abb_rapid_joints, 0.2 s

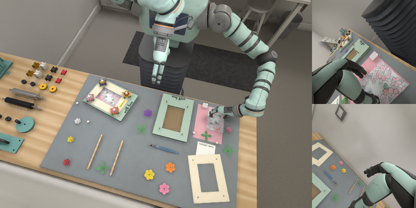R joints 136 35 -90 85 -112 95 -130, 476 54 415, 0 0 -100, 100 0 0, 81, tips 13 -10 103, 18 89 104, 3 90 105. L joints 17 69 -15 95 135 -94 -50, 391 367 45, 0 -2 -100, -2 100 -2, 54, tips 13 -4 105, 17 -71 106, 3 -70 105. Torso joints 278. Base. Camera 866 120 911, -46 -9 -88, -25 97 4
T_ROB_R: MoveAbsJ [135.8,35.4,-89.9,85.0,-111.5,95.0,-130.4], vmax, fine, tool0;
T_ROB_R: g_MoveTo 80.6;
T_ROB_R: Set_thumb [12.6,-10.3,103.3];
T_ROB_R: Set_index [17.8,89.0,104.3];
T_ROB_R: Set_middle [3.4,89.6,105.3];
T_ROB_L: MoveAbsJ [17.3,68.8,-15.5,94.6,134.8,-94.4,-49.7], vmax, fine, tool0;
T_ROB_L: g_MoveTo 54.0;
T_ROB_L: Set_thumb [12.6,-3.8,104.9];
T_ROB_L: Set_index [17.5,-70.5,105.6];
T_ROB_L: Set_middle [3.4,-70.4,105.4];
Set_torso [278.2];
Set_base [0.0,0.0,0.0];

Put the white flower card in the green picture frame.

T_ROB_R: MoveAbsJ [135.9,35.5,-89.9,85.0,-111.5,95.0,-130.4], vmax, fine, tool0;
T_ROB_L: MoveAbsJ [17.0,68.2,-15.9,94.0,134.1,-94.4,-50.4], vmax, fine, tool0;
T_ROB_L: g_MoveTo 52.3;
T_ROB_L: Set_thumb [12.6,-6.9,104.9];
T_ROB_L: Set_index [17.5,-71.1,105.5];
T_ROB_L: Set_middle [3.4,-70.5,105.4];
Set_base [0.0,0.1,0.0];
